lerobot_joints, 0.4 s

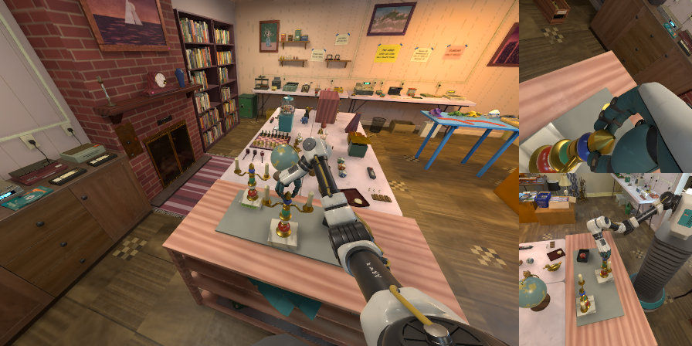R joints 43 32 80 68 -112 -61, 518 -344 1065, 0 1 -100, 26 97 1, 24, tips 15 24 125, 24 63 126, 6 64 126, -10 40 66, -21 39 59. Torso joints 436. Base. Camera 75 -38 1556, 75 -31 -58, -38 -93 0
{"j1.pos": 43.3, "j2.pos": 31.5, "j3.pos": 80.3, "j4.pos": 67.9, "j5.pos": -112.1, "j6.pos": -61.3, "grip.pos": 25, "thumb_x.pos": 15.1, "thumb_y.pos": 23.9, "thumb_z.pos": 124.8, "index_x.pos": 23.6, "index_y.pos": 62.6, "index_z.pos": 125.7, "middle_x.pos": 6.4, "middle_y.pos": 64.0, "middle_z.pos": 125.7, "ring_x.pos": -9.5, "ring_y.pos": 40.4, "ring_z.pos": 66.3, "little_x.pos": -21.0, "little_y.pos": 39.3, "little_z.pos": 59.1, "t1.pos": 436.0, "forward.pos": 0.0, "left.pos": 0.0, "turn_left.pos": 0.0}

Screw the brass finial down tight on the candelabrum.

{"j1.pos": 43.4, "j2.pos": 31.8, "j3.pos": 79.9, "j4.pos": 67.9, "j5.pos": -112.0, "j6.pos": -61.6, "grip.pos": 7, "thumb_x.pos": 16.1, "thumb_y.pos": 34.9, "thumb_z.pos": 122.8, "index_x.pos": 23.0, "index_y.pos": 58.0, "index_z.pos": 123.9, "middle_x.pos": 5.8, "middle_y.pos": 56.9, "middle_z.pos": 123.0, "ring_x.pos": -9.5, "ring_y.pos": 40.4, "ring_z.pos": 61.7, "little_x.pos": -20.0, "little_y.pos": 39.3, "little_z.pos": 55.8, "t1.pos": 436.0, "forward.pos": 0.0, "left.pos": 0.0, "turn_left.pos": 0.0}
